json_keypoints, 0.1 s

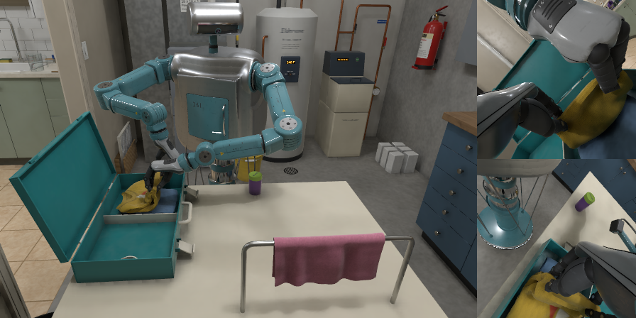R 424 -38 906, 21 -41 -89, -29 84 -45, 3, tips 14 32 126, 22 49 125, 2 50 126. L 534 7 906, 28 -37 -89, -42 79 -46, 2, tips 15 -34 126, 21 -51 126, 9 -52 126. Base. Camera 1257 642 1477, -82 -36 -45, -41 91 1
{"right": {"points": [399.0, 11.2, 1013.1, 427.2, -47.4, 911.6, 420.7, -28.1, 901.2], "thumb": [14.0, 31.6, 125.9], "index": [21.8, 49.4, 125.4], "middle": [1.6, 49.5, 126.1]}, "left": {"points": [500.6, 51.9, 1012.7, 529.1, 15.9, 901.3, 538.3, -1.5, 911.5], "thumb": [14.9, -33.9, 125.5], "index": [21.3, -50.8, 125.6], "middle": [8.8, -51.5, 126.2]}, "base": [0.0, 0.0, 0.000]}

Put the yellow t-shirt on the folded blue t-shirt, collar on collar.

{"right": {"points": [395.6, 16.7, 1005.9, 423.0, -37.2, 901.8, 417.2, -20.1, 893.3], "thumb": [19.3, 71.3, 108.2], "index": [17.8, 26.5, 113.7], "middle": [5.5, 36.7, 119.0]}, "left": {"points": [498.9, 58.1, 1006.2, 525.9, 24.7, 893.7, 534.4, 8.7, 902.2], "thumb": [19.0, -70.8, 108.5], "index": [18.4, -29.1, 114.9], "middle": [5.2, -39.0, 119.4]}, "base": [0.0, 0.2, 0.000]}
